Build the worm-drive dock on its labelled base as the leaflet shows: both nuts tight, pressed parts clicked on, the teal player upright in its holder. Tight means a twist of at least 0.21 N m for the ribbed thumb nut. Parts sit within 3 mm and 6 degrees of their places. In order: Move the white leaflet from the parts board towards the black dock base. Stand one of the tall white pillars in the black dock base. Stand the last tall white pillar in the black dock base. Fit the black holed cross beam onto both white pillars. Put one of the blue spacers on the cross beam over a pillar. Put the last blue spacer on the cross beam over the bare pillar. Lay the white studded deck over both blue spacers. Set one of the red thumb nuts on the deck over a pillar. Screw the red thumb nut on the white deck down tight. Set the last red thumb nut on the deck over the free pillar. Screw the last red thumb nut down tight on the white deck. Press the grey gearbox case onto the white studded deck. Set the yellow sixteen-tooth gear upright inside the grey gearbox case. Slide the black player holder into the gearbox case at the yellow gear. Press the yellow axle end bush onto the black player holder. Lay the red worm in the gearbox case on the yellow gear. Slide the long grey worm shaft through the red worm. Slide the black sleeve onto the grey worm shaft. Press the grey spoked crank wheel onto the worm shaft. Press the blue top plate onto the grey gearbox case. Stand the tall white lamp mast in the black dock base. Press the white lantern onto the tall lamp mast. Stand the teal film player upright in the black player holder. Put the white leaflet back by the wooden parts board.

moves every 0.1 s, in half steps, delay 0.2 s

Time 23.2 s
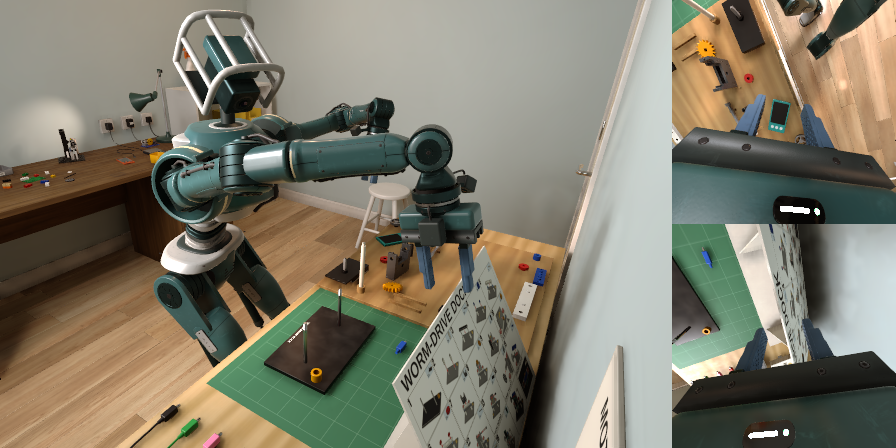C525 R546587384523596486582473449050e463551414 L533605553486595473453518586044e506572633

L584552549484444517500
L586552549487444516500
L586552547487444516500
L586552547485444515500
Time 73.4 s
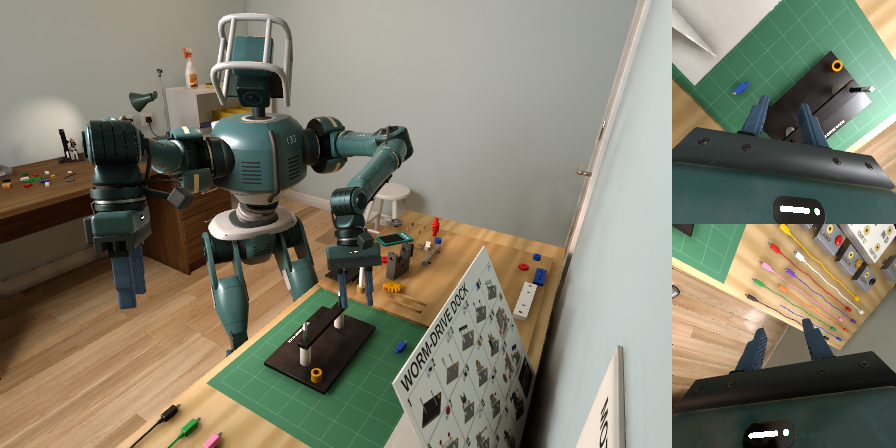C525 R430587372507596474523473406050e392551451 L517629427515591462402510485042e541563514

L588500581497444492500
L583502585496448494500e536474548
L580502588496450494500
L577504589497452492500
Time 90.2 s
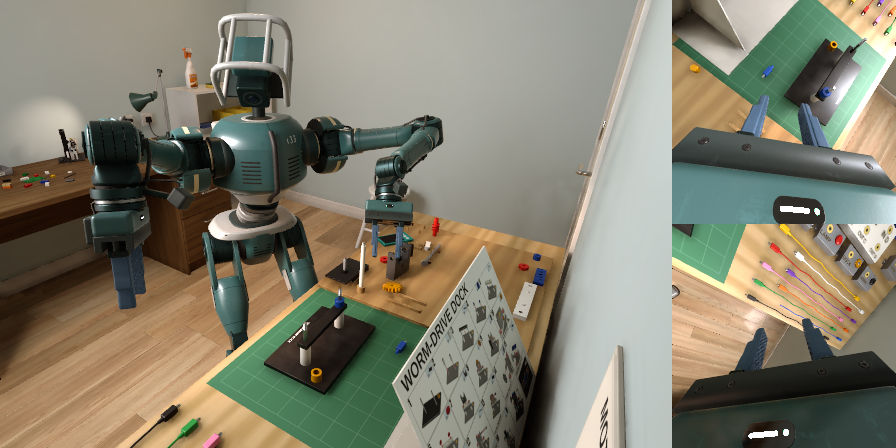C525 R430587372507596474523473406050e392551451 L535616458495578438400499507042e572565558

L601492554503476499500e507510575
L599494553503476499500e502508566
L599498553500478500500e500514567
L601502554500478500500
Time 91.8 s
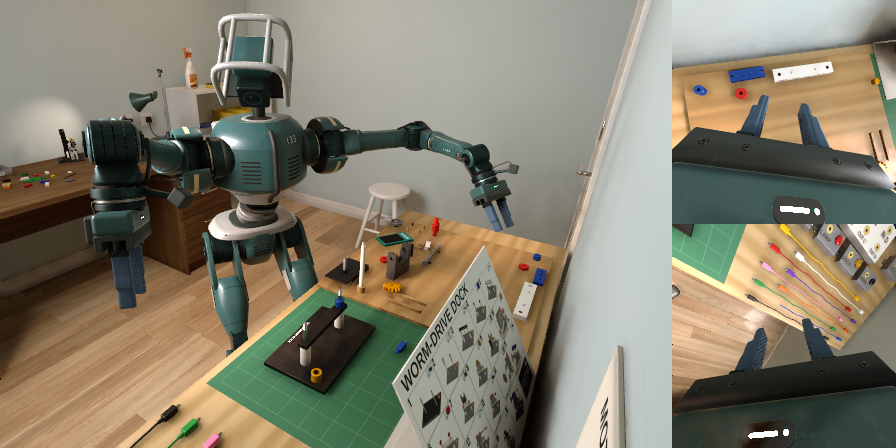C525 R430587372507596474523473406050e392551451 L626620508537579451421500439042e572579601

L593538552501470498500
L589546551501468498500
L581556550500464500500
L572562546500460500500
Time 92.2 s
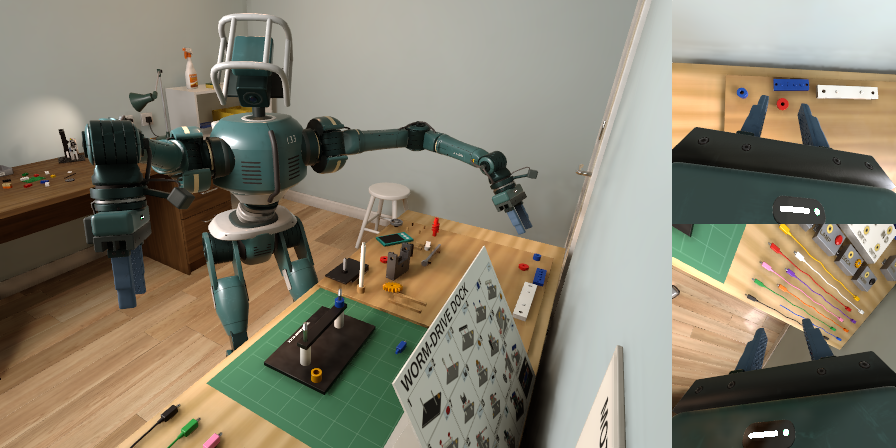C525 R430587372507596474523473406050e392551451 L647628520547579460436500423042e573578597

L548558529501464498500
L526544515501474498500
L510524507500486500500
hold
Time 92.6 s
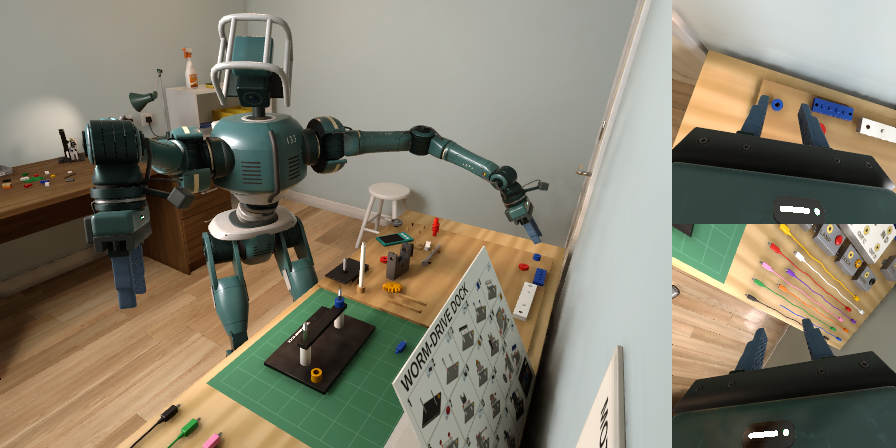C525 R430587372507596474523473406050e392551451 L660640528555579473456500410042e574579591

hold
hold
hold
hold
hold
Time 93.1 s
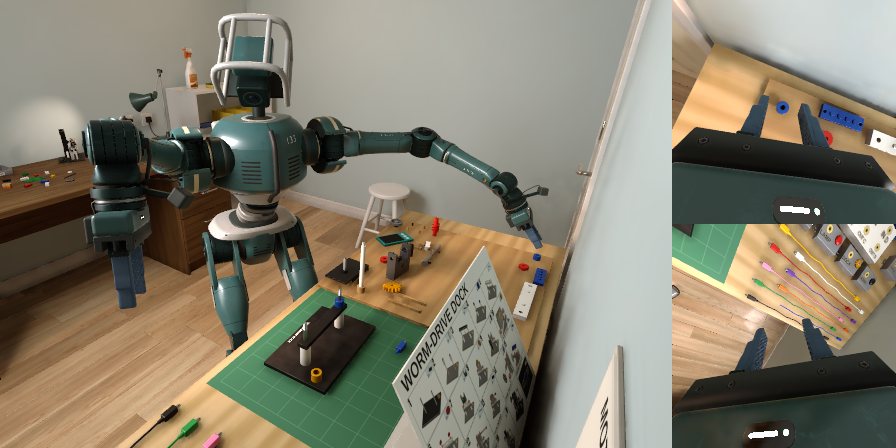C525 R430587372507596474523473406050e392551451 L661643529557579476462500408042e575580588

hold
L502518496500498500500
L502534494
L505542493
L509538495
L508534497
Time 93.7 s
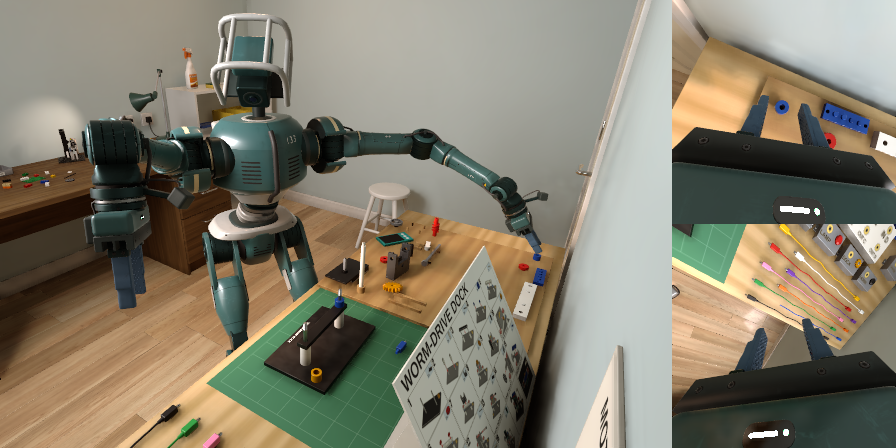C525 R430587372507596474523473406050e392551451 L662647528557579477463500407042e575581587

L505528498
L503516499
L503506499
hold
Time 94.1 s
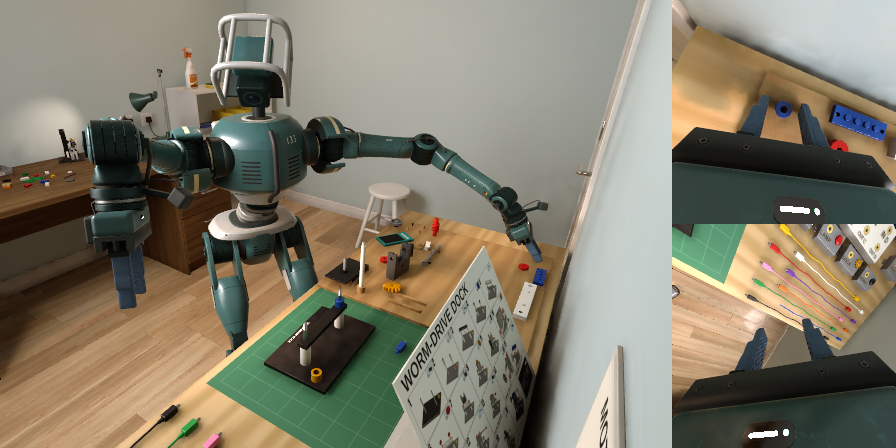C525 R430587372507596474523473406050e392551451 L663654527557579477463500407042e575584582

L501502498500500500460
L500502500500500500460
L500502500500500500463
hold
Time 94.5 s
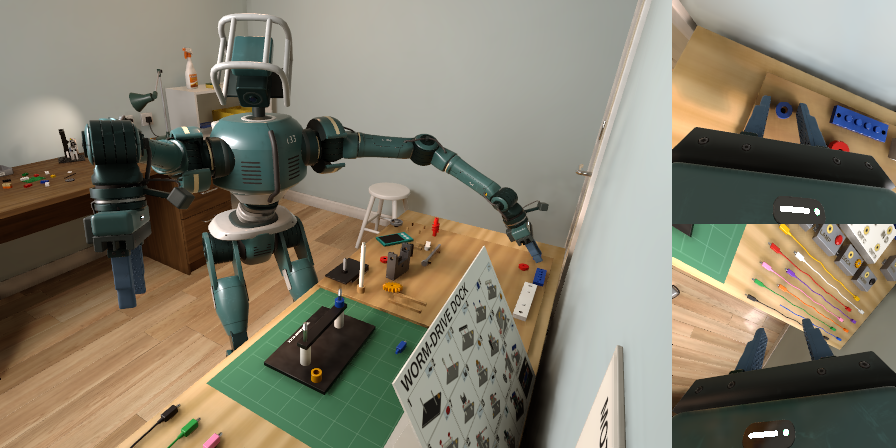C525 R430587372507596474523473406050e392551451 L663654527557579477463500407033e575585581

L499502497
hold
hold
hold
L500484500
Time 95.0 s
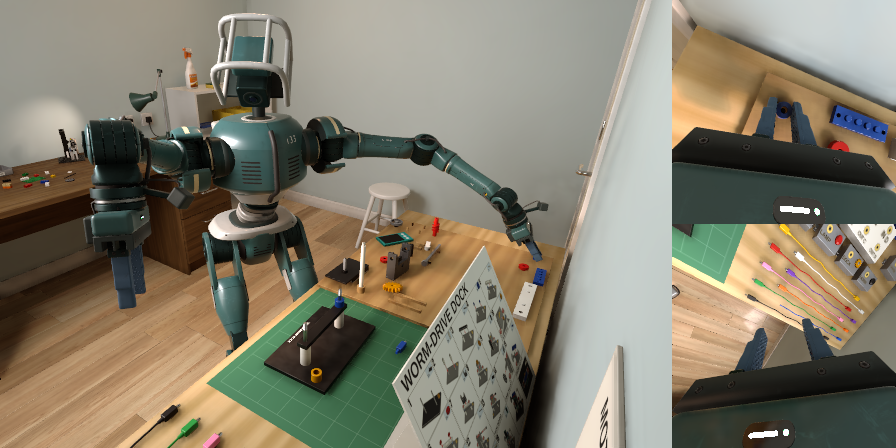C525 R430587372507596474523473406050e392551451 L663654527558579477463500407020e575585581

L497466497
L481460488500506500500
Re500500500 L461466475500512500500e497476527
L436476456500518500500
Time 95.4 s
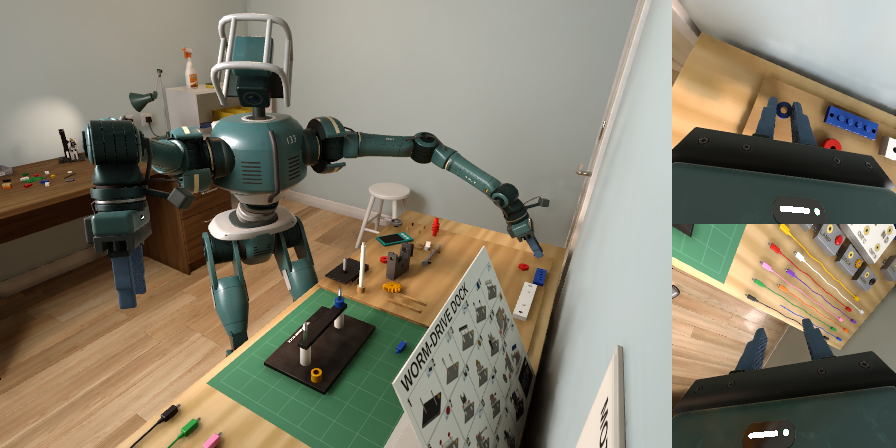C525 R430587372507596474523473406050e392551451 L663649526557579477462500407020e575583583

L414482442500524500500
L405486436500528500500
L405486436499528502500
L405486436499528502500
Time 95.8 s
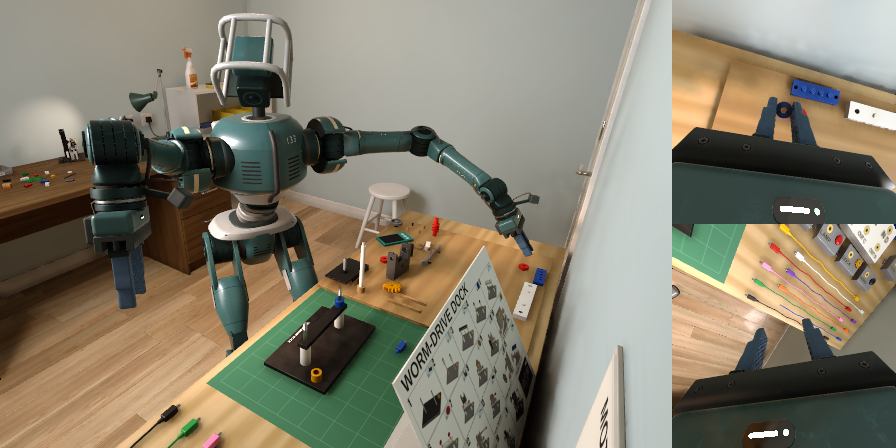C525 R430587372507596474523473406050e392551451 L647644516553578468448501414020e575579590

L405484436500528500500
L405486436500528500500
L405486436499526502500e501488487
L405488438501526503500e504486476
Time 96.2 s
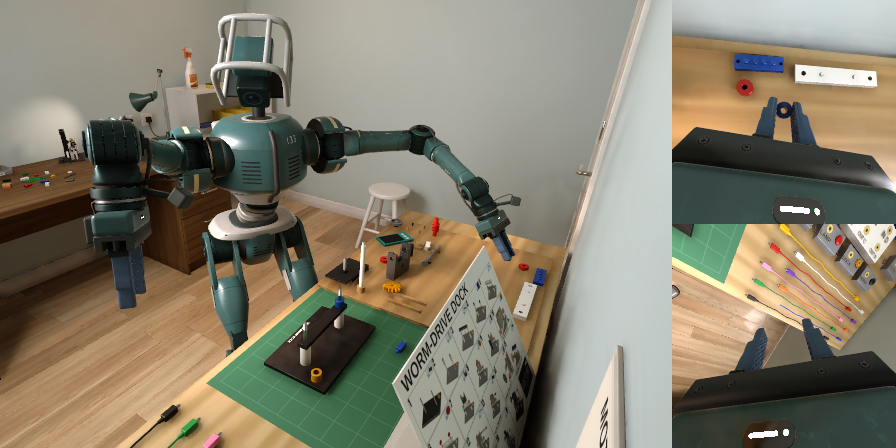C525 R430587372507596474523473406050e392551451 L626641502546578458431501427020e574579592

L404486435500528500500e504490476
L403486437500528500500e504490471
L405486438500528500500
L405486438500528500500
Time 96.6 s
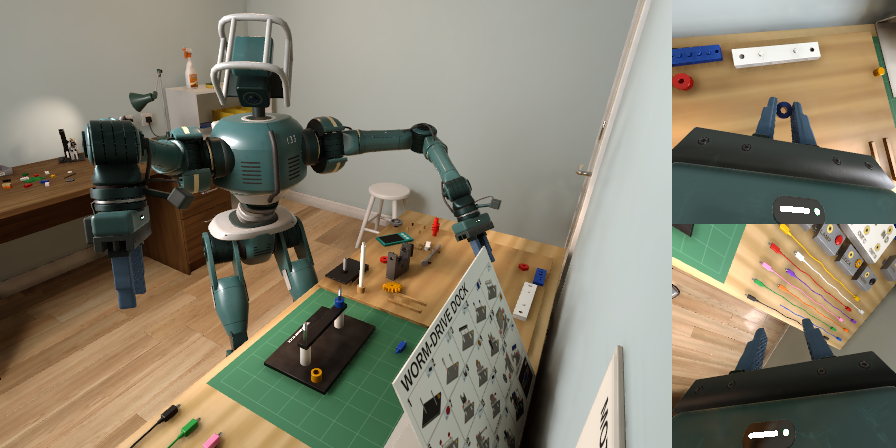C525 R430587372507596474523473406050e392551451 L605638488536579449418500443020e575577588

L405486438500528500500
L405486438500526500500e500484448
L405486438499526502500e497480440
L405486438499528502500
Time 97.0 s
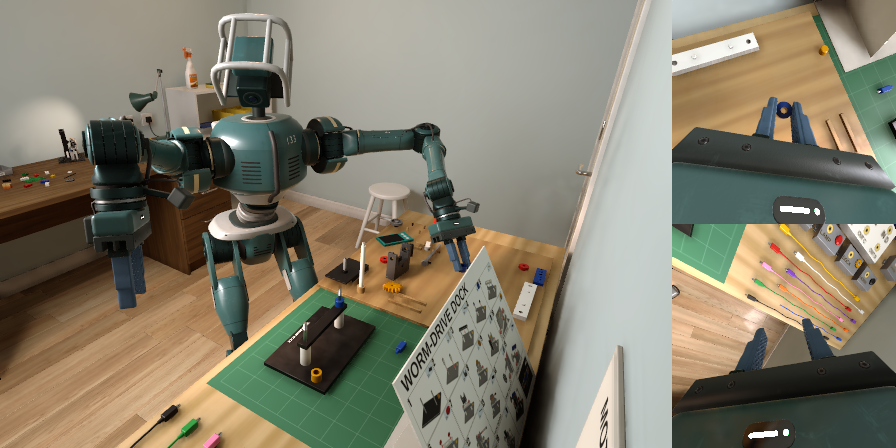C525 R430587372507596474523473406050e392551451 L581634472523579443407501464020e575574576

L404486440502528501500
L404486440500528500500
L405486438500528500500e485488433
L404484440500526500500e478482428
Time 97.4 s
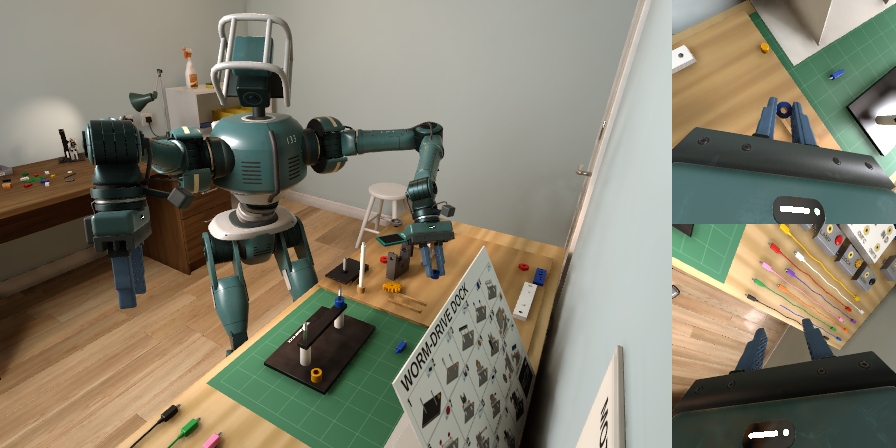C525 R430587372507596474523473406050e392551451 L562631460512579440402500481020e574571566

L404482440500526500500e476488429
L406484440500528500500e471490429
L406486440499528502500e467492429
L404484440497528501500
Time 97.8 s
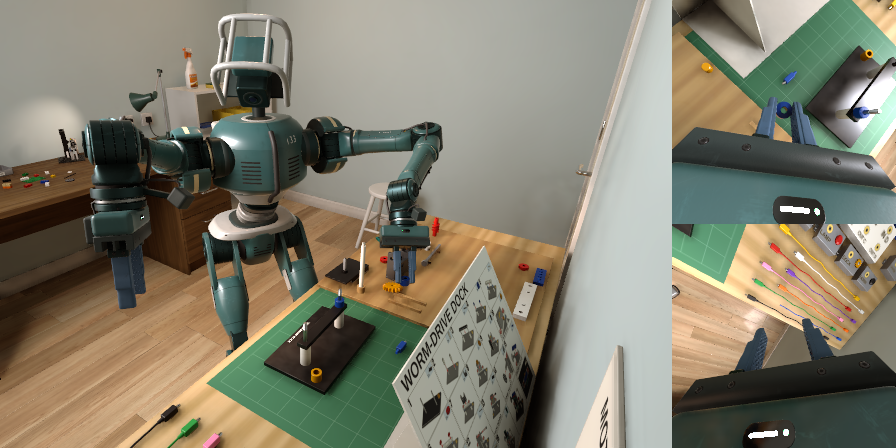C525 R430587372507596474523473406050e392551451 L538628445497579439400501505020e568568546

L403486442500528500500
L405486442500526500500
L406486440500526500500
L404484440498526499500
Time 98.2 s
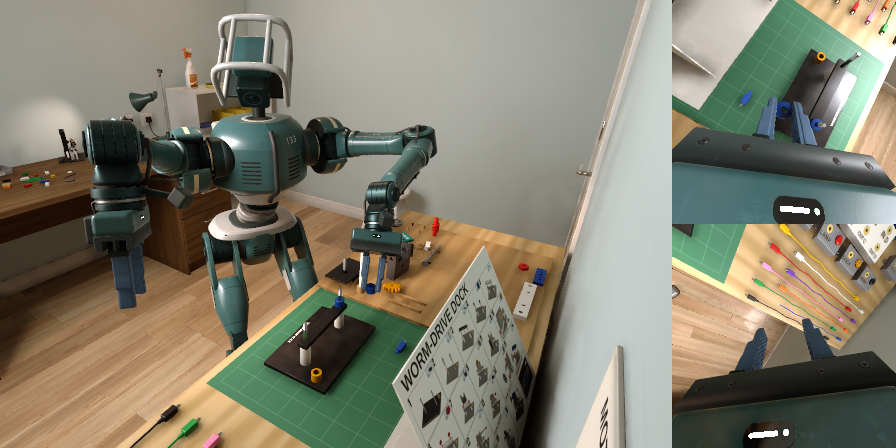C525 R430587372507596474523473406050e392551451 L517625432484579441403500526020e559568530

L405486442498526499500
L412488445499526502500
L423494452499522502500
L452512471498514499500
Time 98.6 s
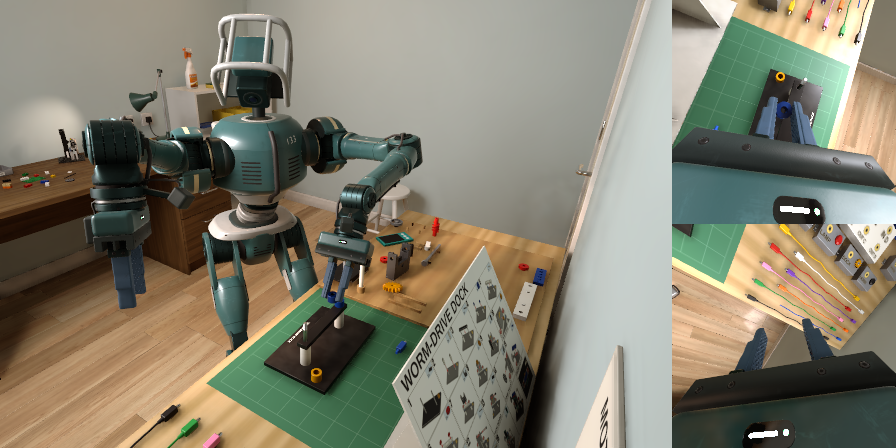C525 R430587372507596474523473406050e392551451 L498622421474579445410500543020e548570519

L482528490e485508489
L501522498e497504497
hold
hold
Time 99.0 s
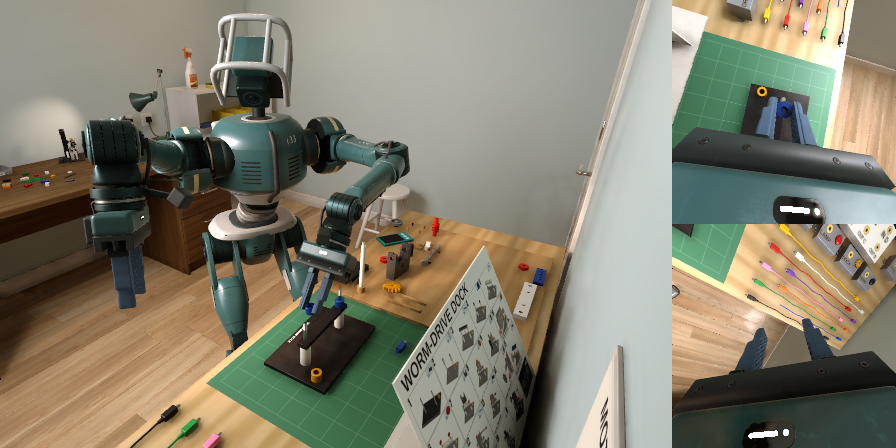C525 R430587372507596474523473406050e392551451 L490625415470579447414501550020e539574511

hold
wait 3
L492500488499500502500
L486500477498500504500
L487508479
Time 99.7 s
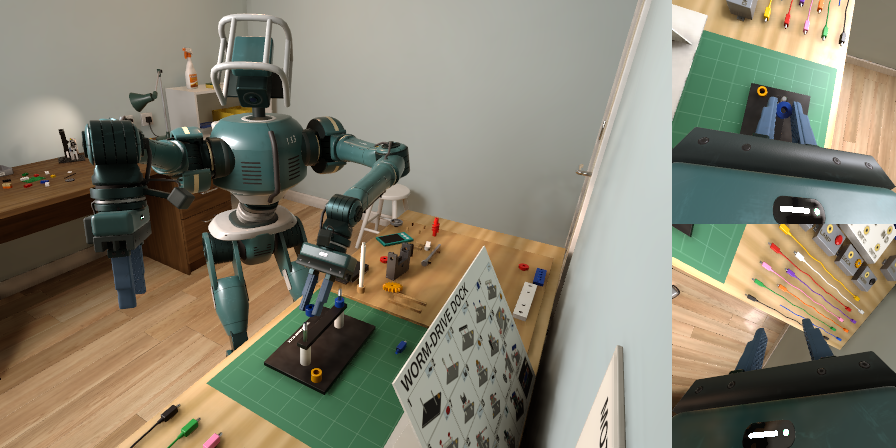C525 R430587372507596474523473406050e392551451 L490625415470579447414501550020e539574511

L494514489497500501500
L500516496
L501514498
L500508500
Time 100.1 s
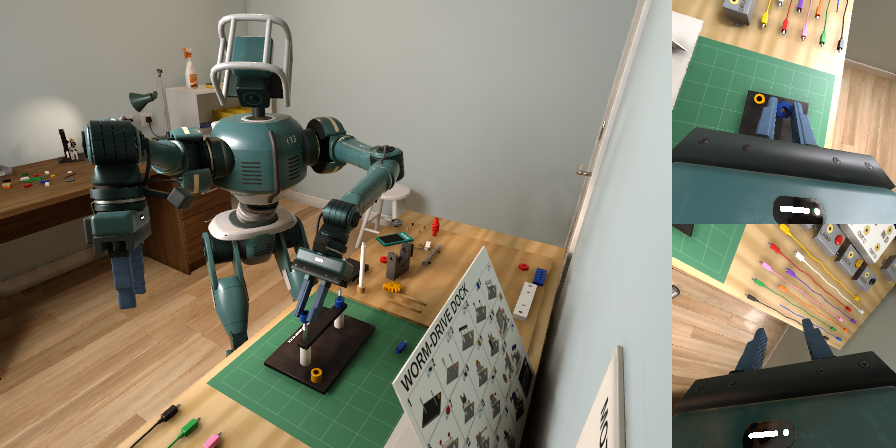C525 R430587372507596474523473406050e392551451 L487627411468578446414500550020e536577509

hold
hold
hold
L500510500
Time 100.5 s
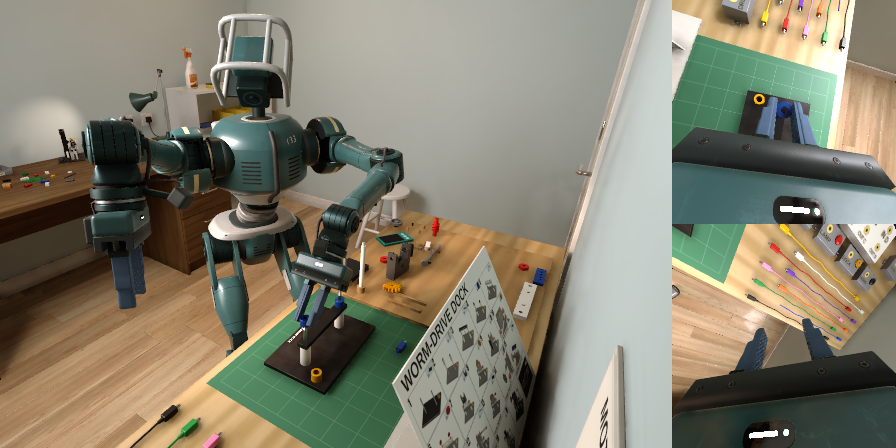C525 R430587372507596474523473406050e392551451 L487629411468577445414500550020e535578509

L500518500
L500518500
L500512500
L499506502
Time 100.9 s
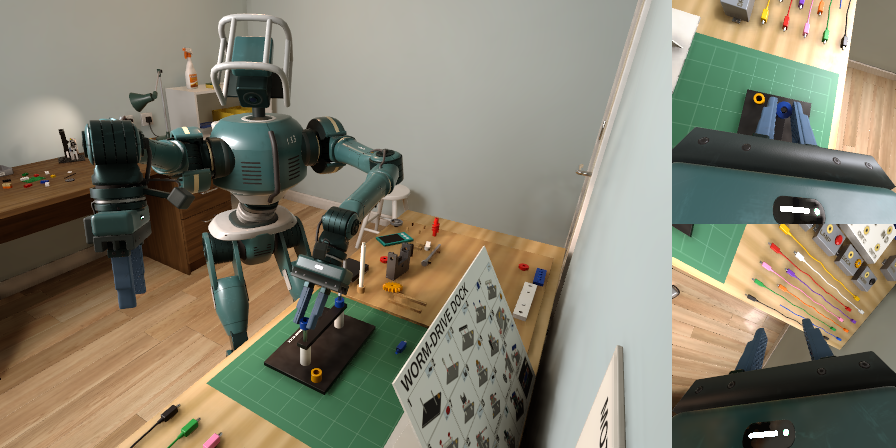C525 R430587372507596474523473406050e392551451 L487631411468577445414500550020e535579509

hold
hold
L500518500
L500534500
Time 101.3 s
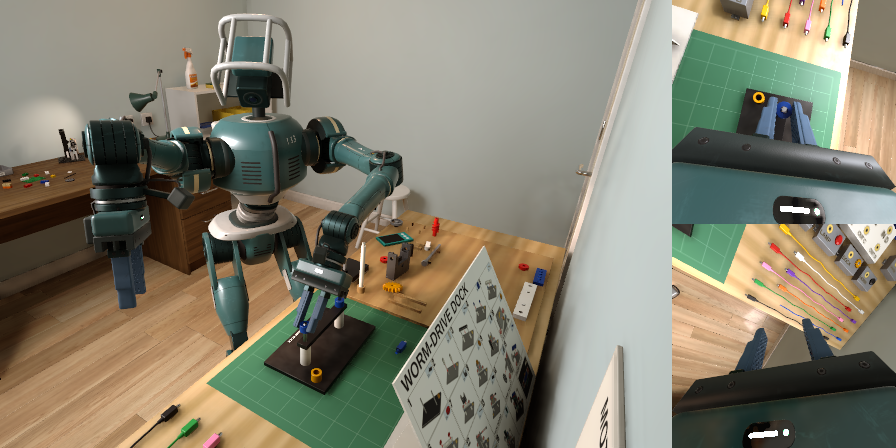C525 R430587372507596474523473406050e392551451 L487633411468577445414500550020e535580509

L500532500
L499520502
L499510502
hold
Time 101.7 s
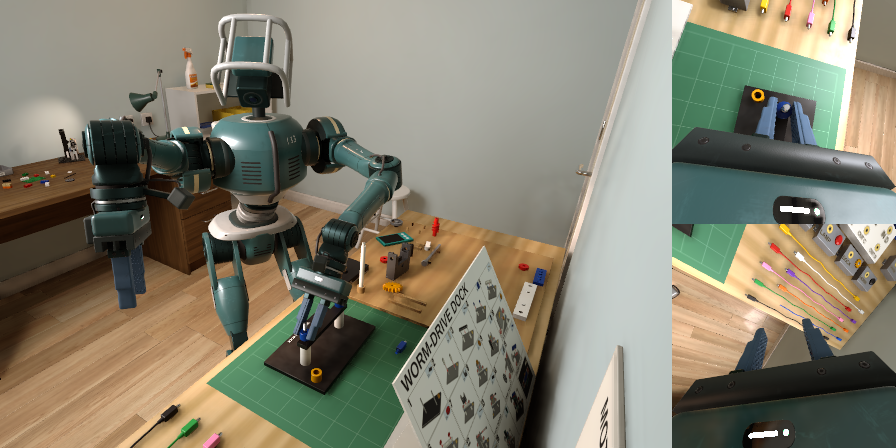C525 R430587372507596474523473406050e392551451 L487638411468577445414500550020e535583508

hold
L500502500500500500516
hold
hold
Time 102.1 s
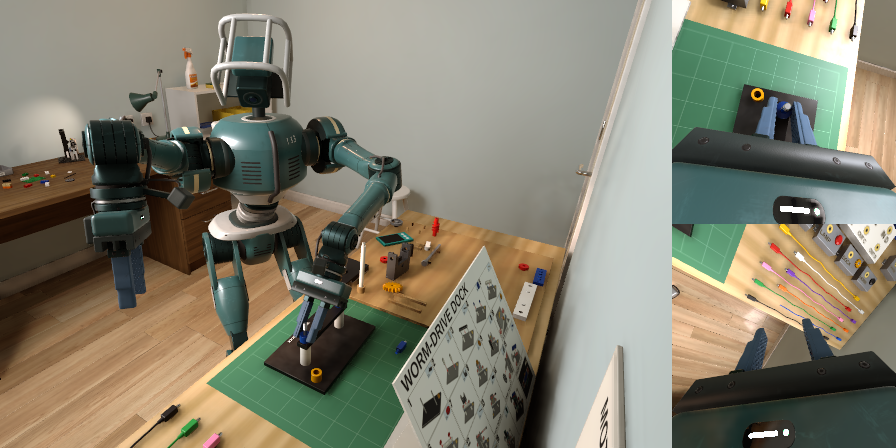C525 R430587372507596474523473406050e392551451 L487639411468577445414500550020e535584508

hold
L501496503
L504480506
L505462509
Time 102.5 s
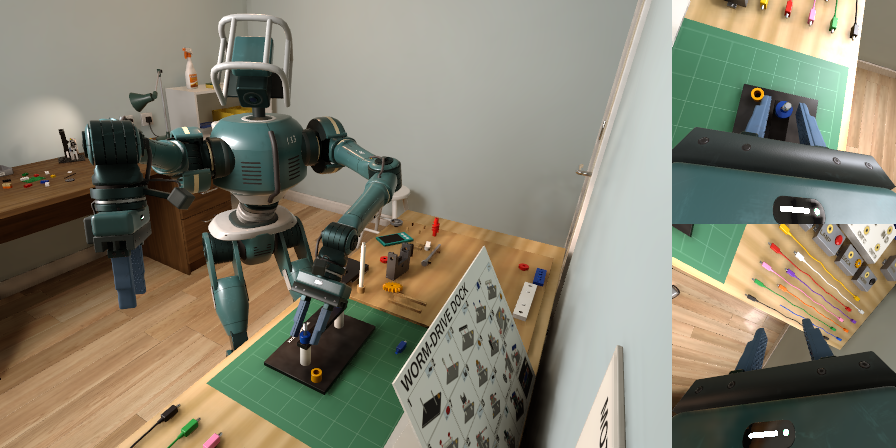C525 R430587372507596474523473406050e392551451 L487639411468577445414500550036e535584508

L504454510
L507462509
L505478504
L501492503502500501500
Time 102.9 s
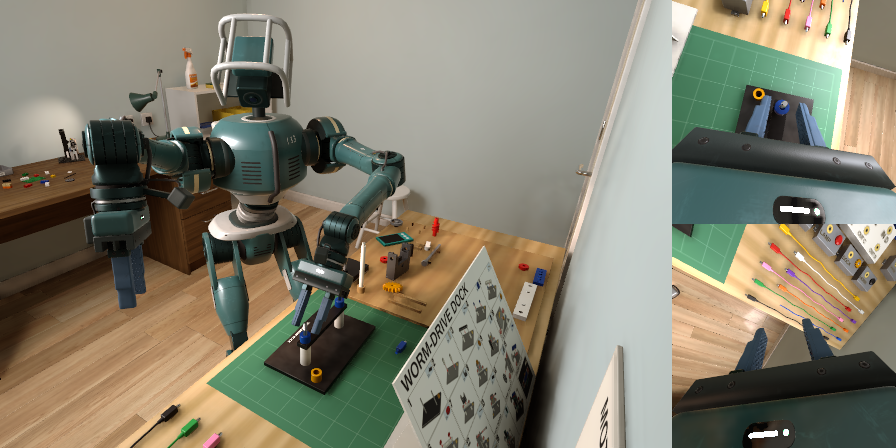C525 R430587372507596474523473406050e392551451 L488632413468577445414500550036e537580510

hold
hold
L500486500
L500470500
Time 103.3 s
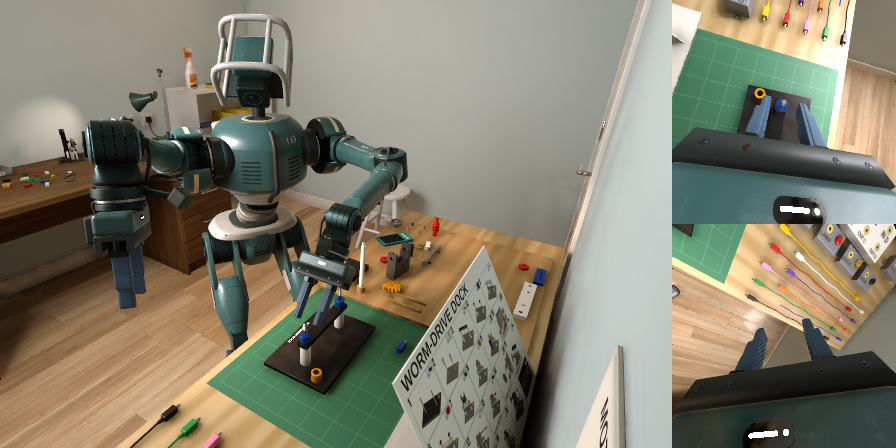C525 R430587372507596474523473406050e392551451 L488629414468578446414499550036e538578510

L501464498
L500470500
L498482499
hold
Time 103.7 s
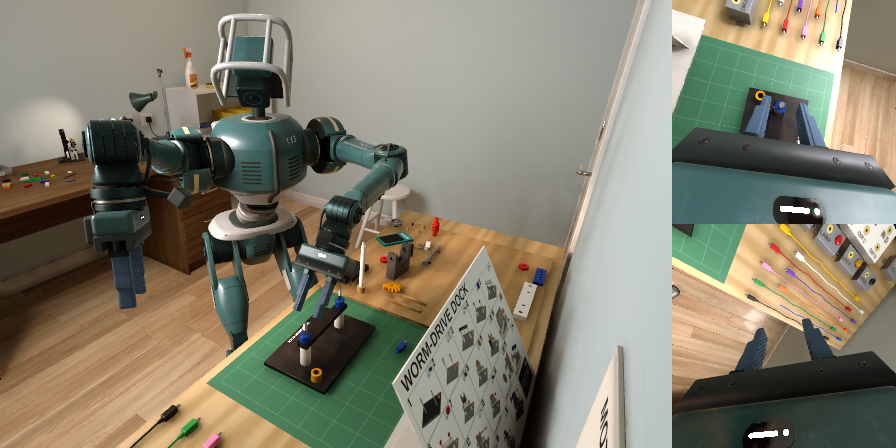C525 R430587372507596474523473406050e392551451 L489624413468578446413499550036e538575511

hold
hold
B499500498
B497502490
B494505478
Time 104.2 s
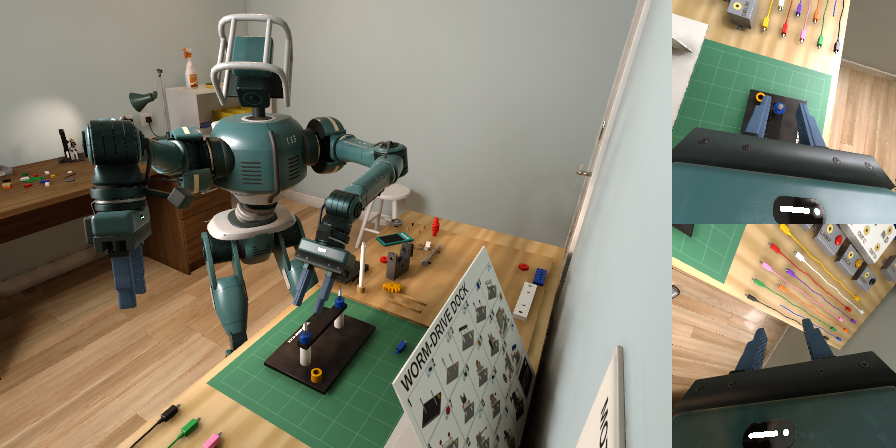C525 R430587372507596474523473406050e392551451 L488622413468578446414499550036e538574511

B491508467
B488510457
B486511448
B484513440
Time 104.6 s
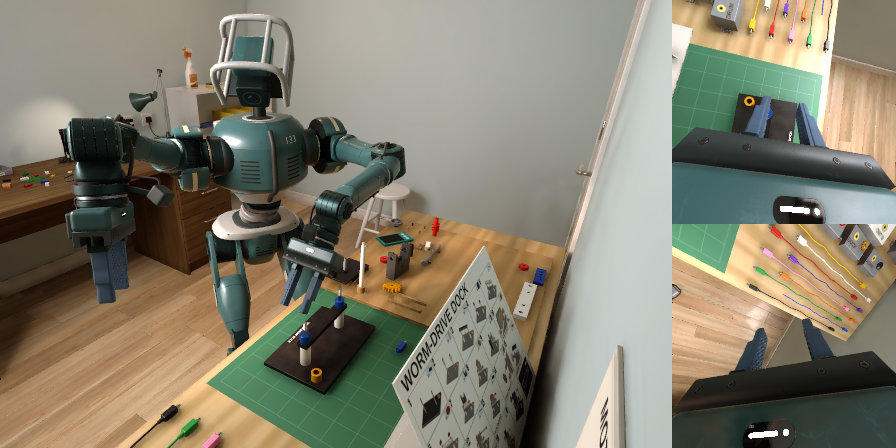C525 R416587377504596474515473405050e383551461 L478622414464578448418499557036e534574506

B483515433
B481517428
L502500501 B480518425
B480518424
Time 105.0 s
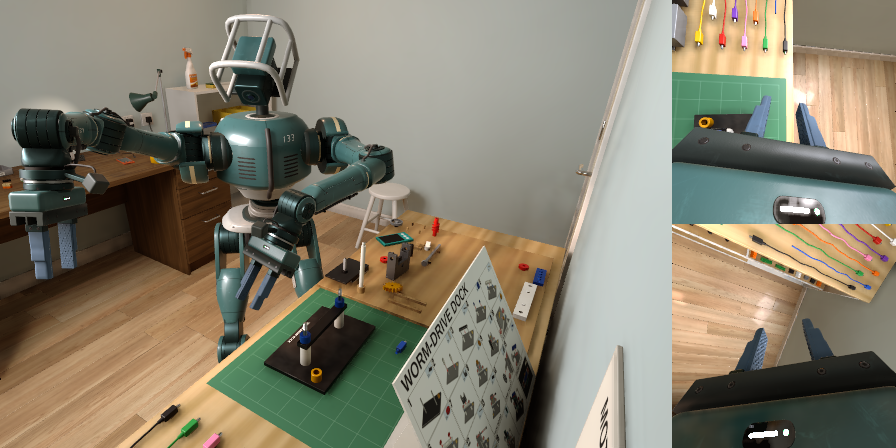C525 R388587392500596473500473404050e370551478 L455622418456578455428499569036e526574501

B481517424
B481517425
B481516429
B482515434
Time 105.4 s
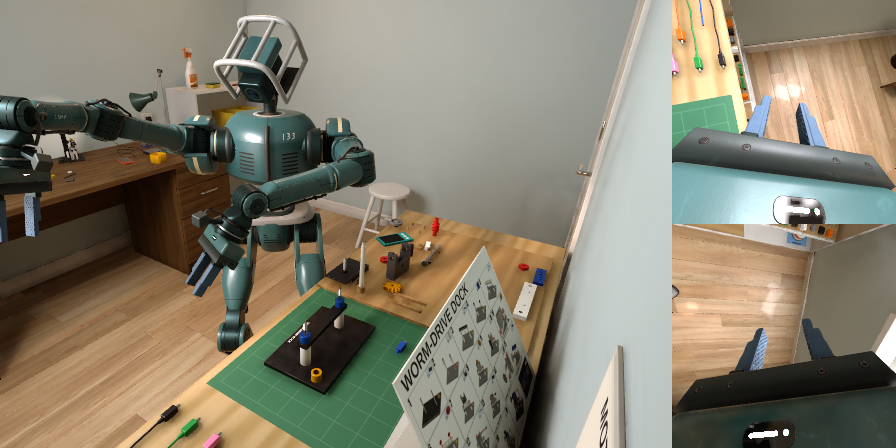C525 R350587424493596474475473407050e354551516 L421622432446578468449499586036e510574493

B485514441
B487512449
B489509459
B491506469
